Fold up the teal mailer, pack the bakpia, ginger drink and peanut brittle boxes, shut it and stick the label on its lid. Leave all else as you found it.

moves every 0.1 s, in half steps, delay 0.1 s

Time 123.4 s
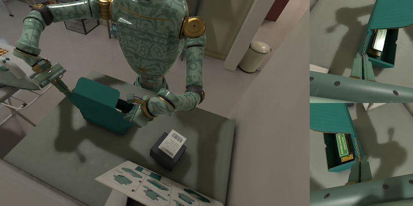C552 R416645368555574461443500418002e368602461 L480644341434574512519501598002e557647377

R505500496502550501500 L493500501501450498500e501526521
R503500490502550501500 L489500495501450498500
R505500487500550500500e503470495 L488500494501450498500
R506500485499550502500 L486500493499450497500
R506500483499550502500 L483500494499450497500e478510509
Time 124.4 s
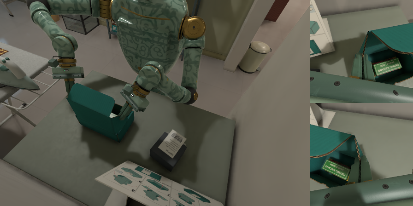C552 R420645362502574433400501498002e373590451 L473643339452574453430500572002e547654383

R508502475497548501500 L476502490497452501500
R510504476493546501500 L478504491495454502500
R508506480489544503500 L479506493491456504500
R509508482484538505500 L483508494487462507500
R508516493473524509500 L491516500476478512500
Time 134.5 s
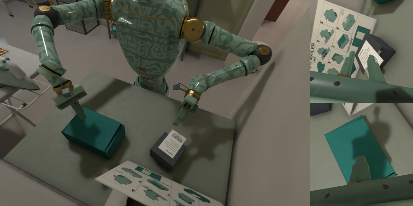C552 R432650342538585464436496423000e389592430 L536655342447536424511593536030e625599409

R426450482 L539504511483514489500
R430452484
R458472490 L500498500
hold
hold
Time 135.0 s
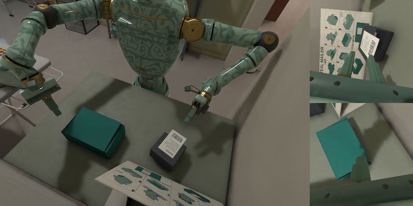C552 R417640338538585464436496423000e389591430 L543656344443532425520595525030e626594412

hold
L468494492508496497492
L440490485517490493500
L428490483522490491483
L426492487522490491500
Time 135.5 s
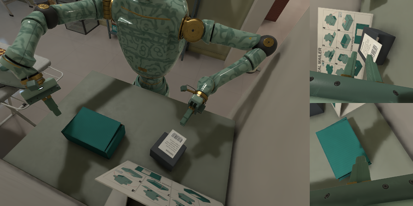C552 R417640338538585464436496423000e389591430 L535655341447540425521592533013e624603406

R501500503 L425492488525490490494
R501514521505494507500 L420492486528490490500e435590426
R499534545513486518500 L411490486531490489495e407582409
R500544556517482524500e496486507 L405496487537490485500e382566401
R500548561518480525500e497486505 L405506492544492480500
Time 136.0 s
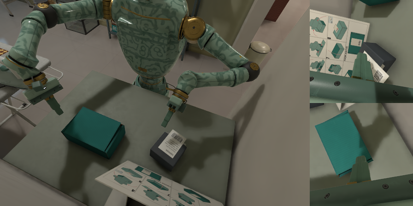C552 R417645344532590472442495419000e388590431 L513652336459562433525578557000e603625385

R500546561519480523500 L411512499549498478500
R500546561519480523500 L417518504555500476500
R500548556517482524500 L420520506557500477500
R502552548516484522500 L420518506557500477500
R504556531511490513500 L420518506555500476500
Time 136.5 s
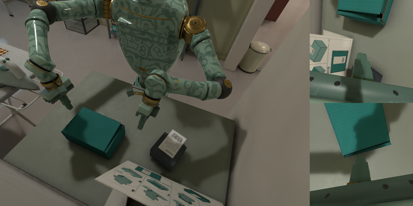C552 R417658359514599491458498409000e388589432 L490657336476593471536536586000e567623367

R506556514506496505500 L423522505552500477500
R504538505 L443534506537500485500
R503514499 L470544507517500493500
R508498497e508492493 L487536507505498498500
R516498495e512492490 L487516507
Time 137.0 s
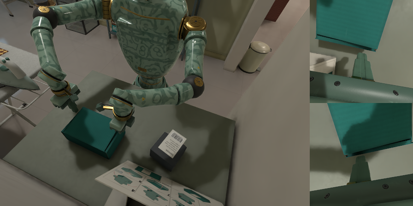C552 R418668362510599496461500408000e389592430 L475665337491600504539500592000e544621365

R517498493 L483502507
R517498493 L482498509
R513494496 L488494505
R513488497 L491488504
R510484498 L493484505
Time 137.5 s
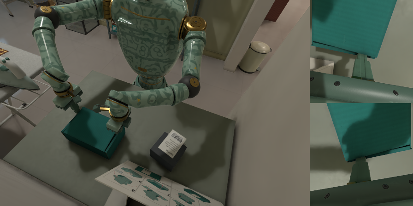C552 R420667360509600496461500408000e391591428 L472666338492600504538500592000e542620366

R510482498 L493484505
R508486497 L493488505
hold
hold
R489496508 L513496497
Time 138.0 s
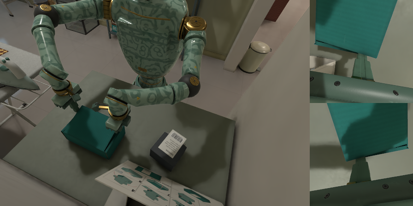C552 R420665360509600496461500408000e391590428 L472663337492600503538500592000e542619365

R470498514495498497513 L531500489499502506513
R470514507478496500500 L528514485486504518500
R484528496460494500512 L509528487473506531515
R493532492451494499500 L499534488467506537500
R496530491449492499512 L497532489465506538513
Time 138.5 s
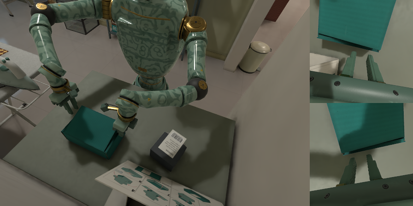C552 R415669361510597477464482409025e381594439 L476667334476597491540518590025e557629368

R496528491447492498500 L498530490465508538500
R496528491447492498513 L498528490465508538512
R496528491449492499500 L497528492465508538500
R497524492452492498500 L497526492468506535500
R505514496470496498500 L492514498480504521500
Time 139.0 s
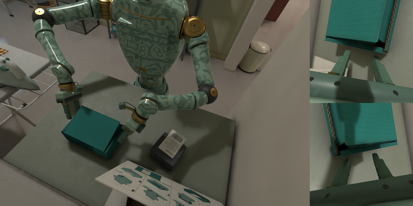C552 R414677358515575436470442424050e372609452 L475675332444575466533558575050e573645379

R511506497 L487504504
R515500492497500501500 L485498508498500504500
R515500492 L485500508
hold
R510498498
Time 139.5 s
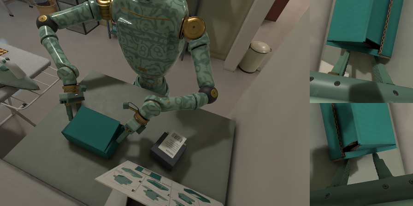C552 R416678357515569430471435430050e372613453 L472677332439569462529565570050e573647380

hold
hold
R513498497 L489498508
R515496497502498496500 L486496509504502502500
R514486498511498492500e506466480 L488486510513502497500
R516472499520498488500 L489474512523500494500
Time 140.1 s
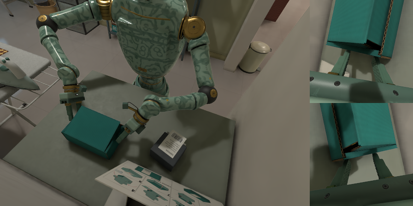C552 R416677357516572432470438427050e372610451 L472676332441572463531562572050e572646379

R516468504525498486500 L490468515530500493500
R519470507528498485500 L492470520533502492500
R519474507529498483500 L493474523531502491500
R518476509526500484500 L492476520529502492500
R519480507523500485500 L491478518528500494500
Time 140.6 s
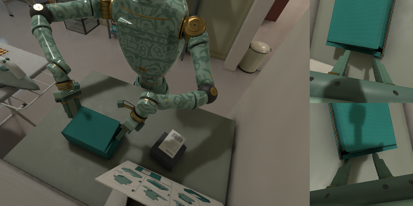C552 R417670359524584452465461415050e375597446 L473669335449584483536539585050e567637372

R518482505521500486500 L491482518527500496500
R513484500518500487500 L489486512524500497500
R513484496516500486500 L486486509522500496500
R510488494515502488500 L487486504520500497500
R509488491514502489500 L486486502517498498500
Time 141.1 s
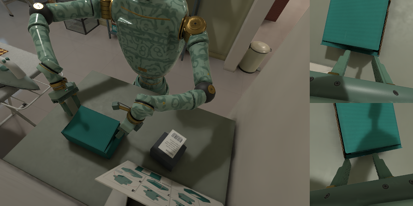C552 R418667360531590468463480409050e377596443 L473666336456590500539520590050e561631369

R508488488514502489500 L487488500517498498500
R509490487512502490500 L487488498517498498500
R509492487510502489500 L486490497514498498500
R508492488509502491500 L485490499513498500500
R506492488511502492500 L485490499513498500500
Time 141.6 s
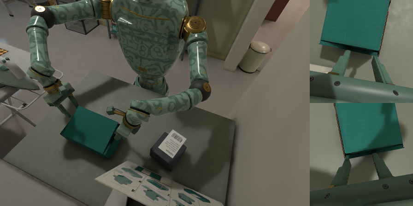C552 R417665358536591479463493408050e381597438 L472664333460591510539507592050e554627367

R506492488511504492500 L487490500514498498500
R498494490510504494500 L495494493511498497500
R497494492507502495500e514496485 L497494492511498497500
R500496496505500496500
R500498500500500500500 L502498501500500500500
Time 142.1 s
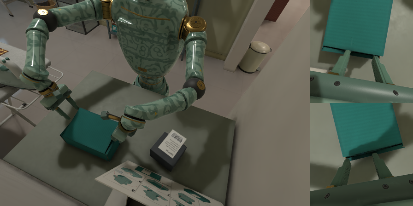C552 R417664355540590486461503408050e385597433 L470662332462591519538497592050e548623366

R503502511490500506500 L504504509489500503500
R506506519479500510500 L509508518478500509500
R510512525471500512500 L512512524471500512500
R511516526468500515500 L511516526468500515500
R511518526466500514500 L510518525466500514500
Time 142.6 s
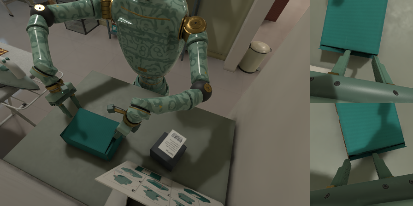C552 R419667360532589468462481410050e378595442 L472665336455589501538519591050e560631368

R510520525466500514500 L510520525466500514500
R508522524466500514500 L510524525468500515500
R510524521466500514500 L510538523467500512500
R510528516468498515500 L510550516468500510500e539556542
R505532512471498512500 L506562510471500508500
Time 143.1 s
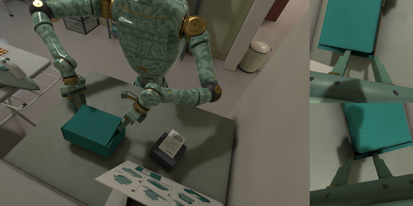C552 R422671367521577440466448421050e372598452 L475665344441577474532551580049e575640376

R502544505478500511500e489562521 L504574502473500504500
R498552499486502511500e496556512 L504584493477498502500
R493506483512500495500e503478490 L495508484506500496500
Re508456475
hold
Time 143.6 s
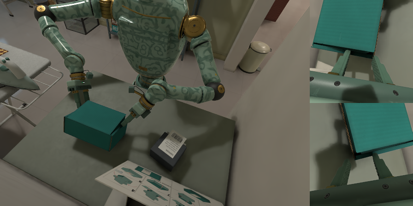C552 R422672366521571433467440427050e370603456 L475665344437571470530558576049e578642379

hold
hold
hold
R498506495504500502500
hold
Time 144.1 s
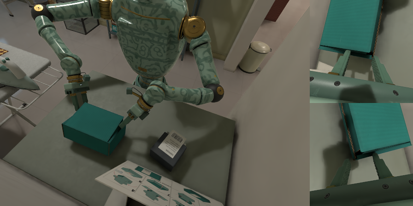C552 R422672367521572434467441426050e370602455 L475665345437572470530558575049e578642379

R497506492 L498512495
R496506487 L497506489
R493506483 L497504485
R491506482 L495504484
R491506482 L495504484
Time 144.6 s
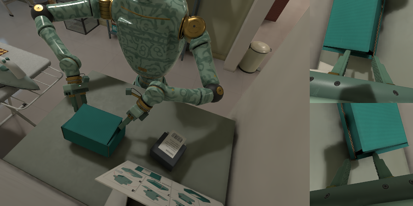C552 R421672365521572434467442426050e371602454 L474664343438572469530558575049e577642378

R492506480 L493502483
R492508480 L493502483
R493508483 L493502483
R489504490 L500502487
R482498500 L514494487
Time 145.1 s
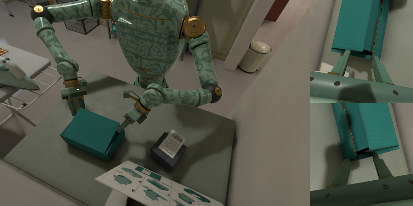C552 R419673361521573435468442425050e372601451 L473664339438572470531558576050e575641377

R477492506 L522492489
R477490510 L524492492
R482492509 L519494494
R491496504
hold
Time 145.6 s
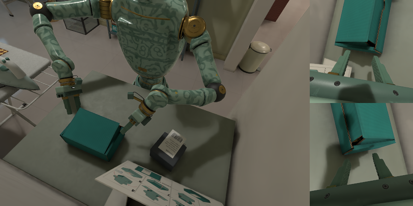C552 R415672362520573435468442425050e371599454 L478663336438572470531558576050e579639377

hold
R500500500
R504506513507508495523 L506512514508490502522
R515514537517524484500 L514538534522474500500
R520518549524534476523 L517552545532462499523
R522518545527538473500 L515550546536458500500
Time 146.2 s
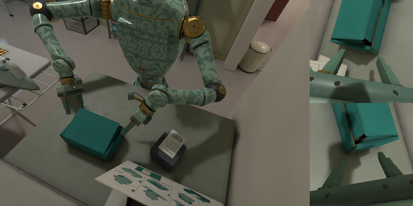C552 R416673367519577439455451425087e370600456 L480668341442576470520549585086e580642379

R520514526527540473500 L504536536535458502500
R520506506524542474500 L491518518535458502500
R518500491522542475500 L479504505534458504500
R519498485520542474500 L477498502534456504500
R520496483520544474500e521488464 L476496503534456504503
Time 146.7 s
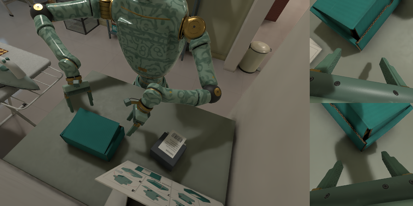C552 R421676370517585450420482442088e373600450 L478674347451583475482519597088e573644378

R520496483520544474500 L474496502534456504500
R520498483519540476500 L472498501532460503500
R522502480517534480500 L470500501528464503500
R522502480512524486500 L472500501519474503500
R519502485 L476500503508488502500
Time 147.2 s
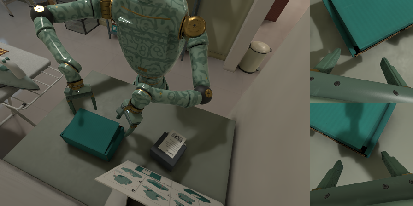C552 R427676365519589459404509475088e378598441 L471674347456588482448491585091e562644376

R515500492 L480500503
R514500494 L484500505
R511498497 L490500506
L493498505
hold
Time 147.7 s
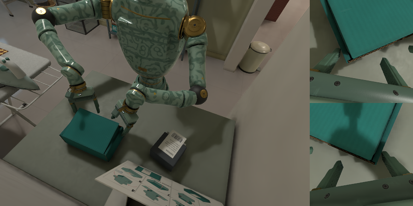C552 R430676363518590460403510478089e380598439 L467674347457588482444490582092e559644375

R507498499498498499500
hold
R507498499
L493498505
R511498497 L490498506
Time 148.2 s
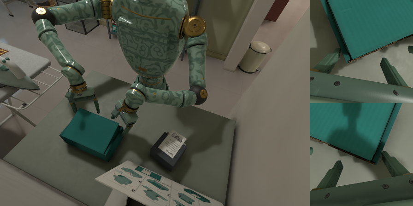C552 R430676363517590460403509479089e380598439 L467674347457588481444490582092e558644375

R513496496 L490496506
R512490495 L489490503
R509482491 L487482503503506504497
R508474488 L487476500503506504497
R508472484 L487472495
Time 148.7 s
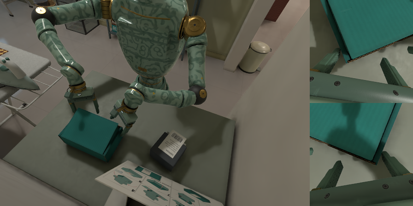C552 R429674362517590460402509480089e381597438 L466672346458589482443490582090e557642374

R507470481 L484472492
R506472480 L482472491
R506472480 L481472493500506504500
R506474480 L482472491
R507474479497494496500 L482476491
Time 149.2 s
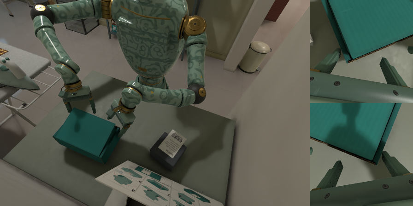C552 R427667357516590460402509480089e382594437 L465665341458589482443490582090e554638372

R507476479 L483478489
R507478479 L482478491
R507480479 L482480491
R506482480 L481482493
R507484481 L481484493
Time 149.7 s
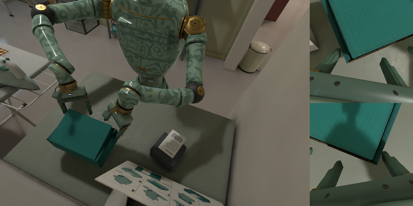C552 R425663352517590460402509480089e383594435 L463661336458589482443490582090e551634370

R507486481 L483486494
R507486481 L483488494
R508488484 L483488494
R508490488 L485490499
hold
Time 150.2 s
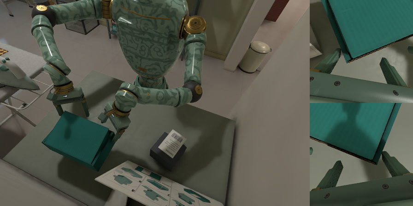C552 R424661348517590460402509480089e385594434 L461659332458589482443490582090e548632369

L489494508
hold
R514496498
hold
R514494498492494498500 L490498511495506506500e501518507
R517494498485492499500e495494506 L490502511483506511500
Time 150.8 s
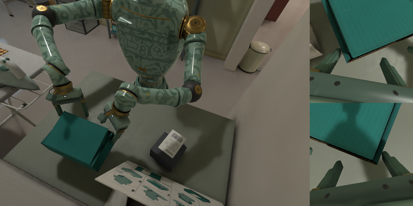C552 R424661347517590460402509480089e385594434 L461658332458589481443491582090e548633370

R519494498480490499500e489498512 L489506508472506515500
R521492499479490501500e485508517 L489504508469506516500
R521496499476492503500e486510515 L487504511469508516500
R517500498470492505500 L486504511469508516500
R519502498469492509500 L486504509471508517500
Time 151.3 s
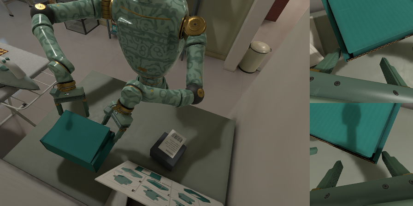C552 R424661347513582445403501478089e381594438 L461660331450577459443507582090e555642374

R519506498469492509500 L486504509472508515500
R518504496469492509500 L486504511475508514500
R517504498470492507500 L484504510476510512500
R517502498471492508500 L484502510477510510500
R518500496474492507500 L486502511478508511500
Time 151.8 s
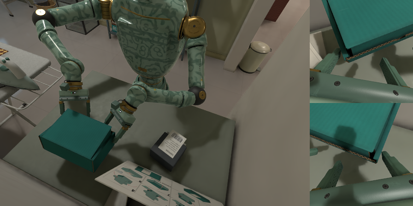C552 R424662347506566425403486480089e377605442 L461662330444559443442521579090e560650380

R518500496476490508500 L486502509479508510500
R518502496476490508500 L486500509482508509500
R516502495478492507500 L486498511485508508500
R516500495478492507500 L486498511
R518498496484490505500
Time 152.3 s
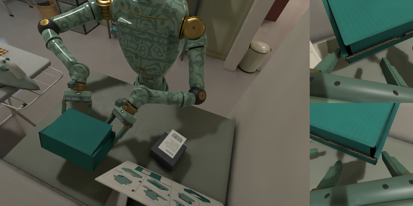C552 R424664346501550413405474484089e377617446 L461663330440546434440529574090e562654384

R519500498492490503500
R519496498
hold
hold
hold
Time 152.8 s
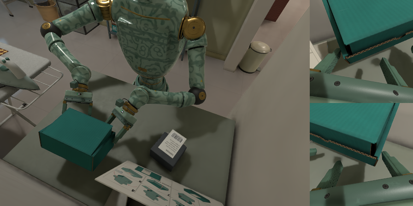C552 R424664346501545411405472485089e377618447 L461663330440546434440529574090e562654384

R523498507513492496500e499468488 L490498520513510496500
R526502516528490490500e499446484 L494500529528510490500
R527500521531490487500e502438483 L496498534533508488500
R527500523533490488500e505438482 L495500536533508488500
R527500523534490486500e507440481 L495500536533510488500
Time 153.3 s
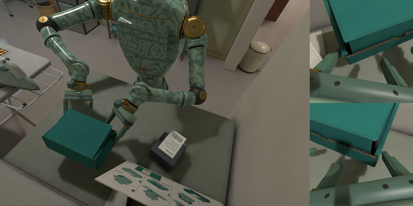C552 R425665350506563423403484480089e377607444 L462664334445564446441516579090e560650380

R527500521534490486500 L496500534535510489500
R527498521534490486500 L498498535535510489500
R528496524532490485500 L497498537535510489500
R527496523532490485500 L497498537535508489500
R526496520532490485500 L495496536535508489500
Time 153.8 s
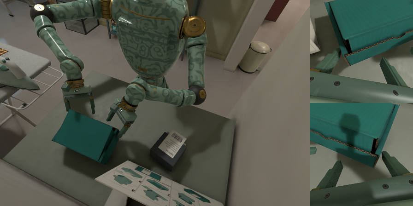C552 R428666356515583447403503478089e379594440 L465665340454584470442497582090e556643375

R521490511528492485500 L492488525531510491500
R518482500525492486500 L488480514529510492500
R514476489523492487500 L483476502526508493500
R511472483520492488500 L480474494524508497500
R509472478520492488500 L480474492524508497500
